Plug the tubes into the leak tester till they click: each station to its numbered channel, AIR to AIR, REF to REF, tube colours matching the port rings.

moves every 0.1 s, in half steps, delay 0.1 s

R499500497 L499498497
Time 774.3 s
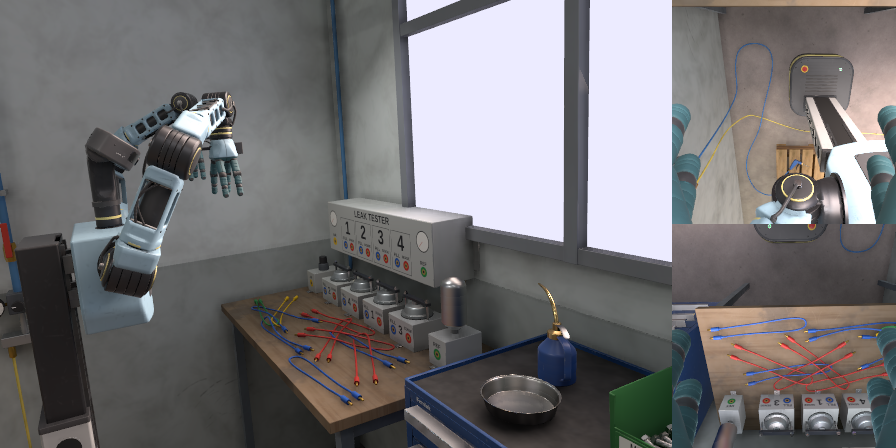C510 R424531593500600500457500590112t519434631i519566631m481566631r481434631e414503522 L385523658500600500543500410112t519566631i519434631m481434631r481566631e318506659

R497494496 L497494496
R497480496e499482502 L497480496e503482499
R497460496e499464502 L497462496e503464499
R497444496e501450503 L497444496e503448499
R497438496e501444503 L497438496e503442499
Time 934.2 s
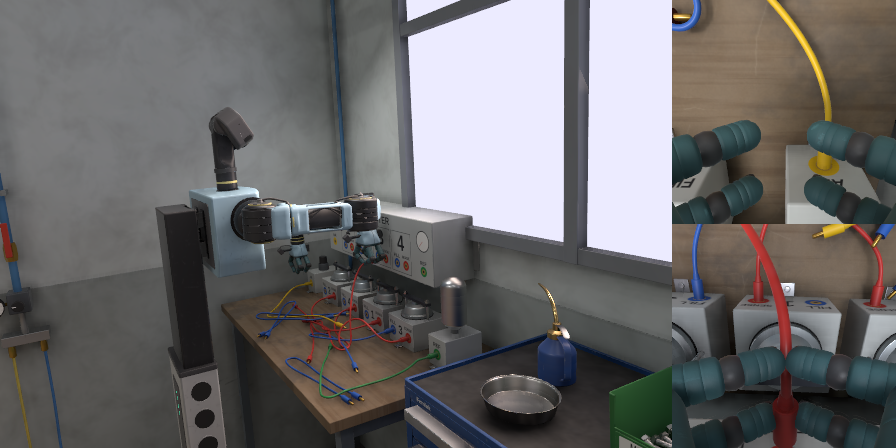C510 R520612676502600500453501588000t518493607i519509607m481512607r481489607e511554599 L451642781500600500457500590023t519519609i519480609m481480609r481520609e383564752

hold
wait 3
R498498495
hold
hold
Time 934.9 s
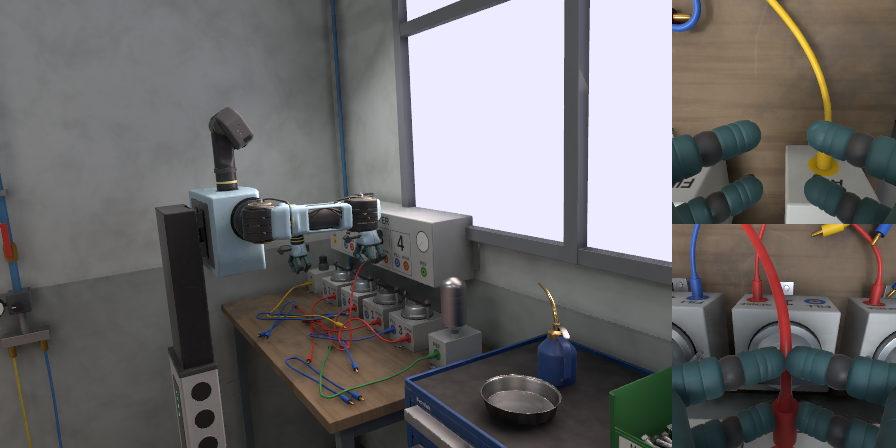C510 R520612676502600501453500588000t518493607i519509607m481512607r481489607e511554599 L451643781500600500457500590023t519519609i519480609m481480609r481520609e384564752

hold
R504498500500502500500
R510496503501502498500
R513496504
R515498505503502499500
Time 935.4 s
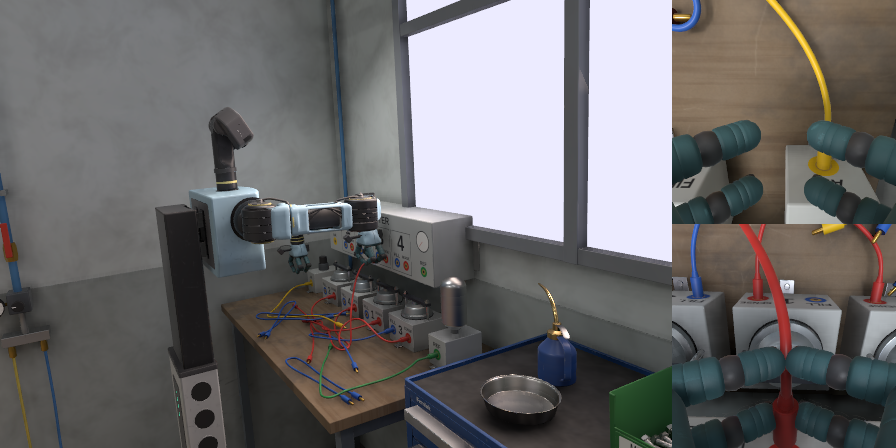C510 R521612676502600501453500588000t518493607i519509607m481512607r481489607e511554599 L451643781500600500457500590023t519519609i519480609m481480609r481520609e384564752

R517498506e497492512
R517498506e496494513
R519498507501500498500
R519498507502500496500
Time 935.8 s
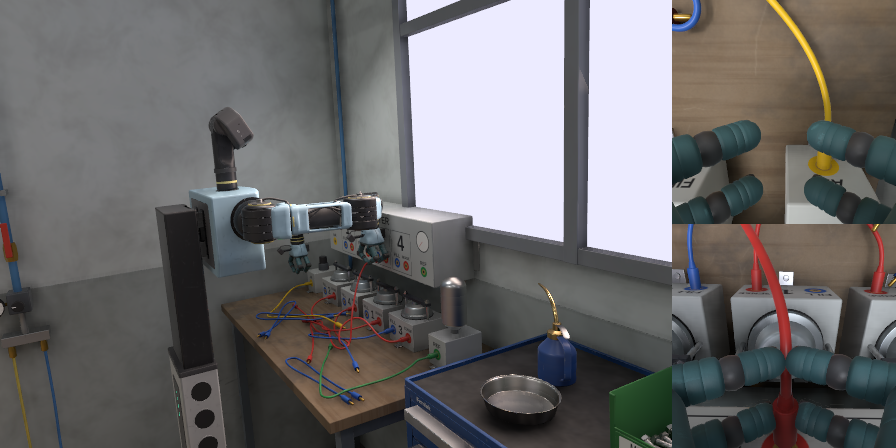C510 R523612678502600501454500589000t518493607i519509607m481512607r481489607e511553600 L451642781500600500457500590023t519519609i519480609m481480609r481520609e384564752

R523498507503500495500
R525500508
R526500510
R527500509
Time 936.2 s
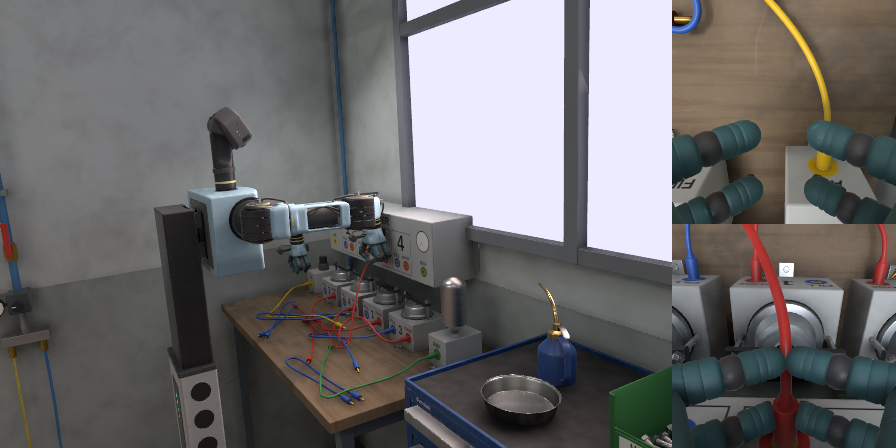C510 R525612679504600502454500589000t518493607i519509607m481512607r481489607e510553602 L451642780501600500457500590023t519519609i519480609m481480609r481520609e384564752

R527500509
R525500508
hold
hold
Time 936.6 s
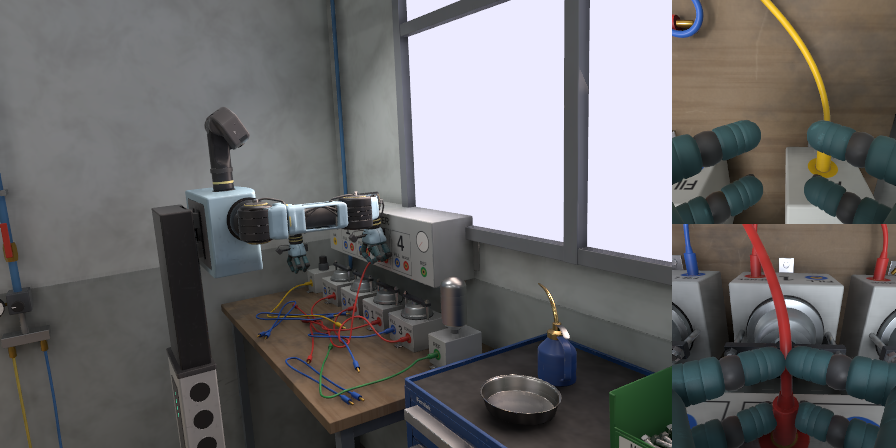C510 R526612679505600503454500589000t518493607i519509607m481512607r481489607e510554603 L450642780501600500457500590023t519519609i519480609m481480609r481520609e384564752

hold
hold
R507500499t500513487i500479478m500479479r500521479 L495502473499488502500
R496500494t500504495i500489490m500488490r500511491 L487502449499474502500
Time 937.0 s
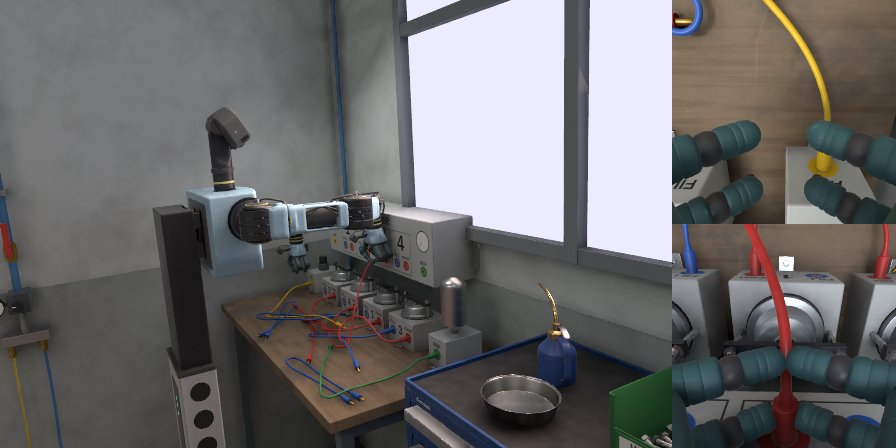C510 R526612679505600503453500589000t518493607i519509607m481512607r481489607e510554603 L451642780501600500457500590023t519519609i519480609m481480609r481520609e384564752

R495498493t500492501i500505500m500502500r500497500 L482502436499450502500
Rt500488502i500511502m500507502r500492502 L481500438500430500500
R495498493t500487503i500513502m500508502r500491502 L479498443500414500500
R493496492t500492502i500510502m500507502r500492502 L479498447500406500500
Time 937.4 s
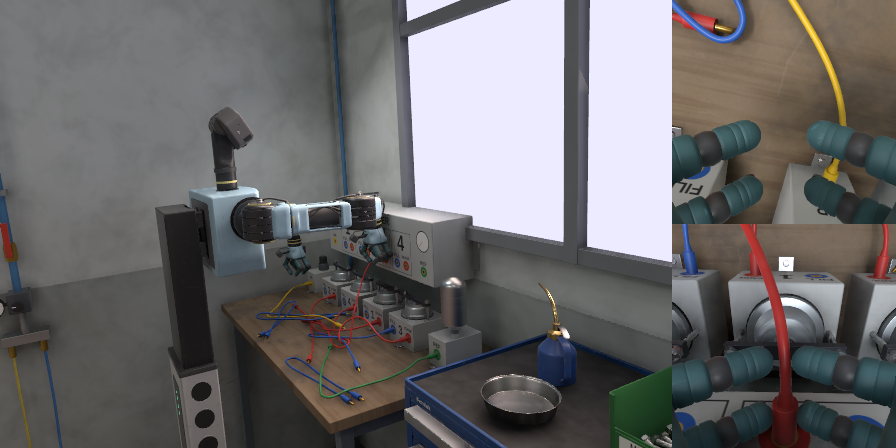C510 R526612679505600503454500589014t518485608i519514608m481516608r481484608e511554602 L449643772500600500434500575023t519519609i519480609m481480609r481520609e379562752

R486488491t500498501i500504501m500503501r500497501 L482498451500404500500
R481478489 L483498456499402502500
R471460482i500499500m500499500 L487498458499402502500
R456450472r500501500 L486498460500402500500
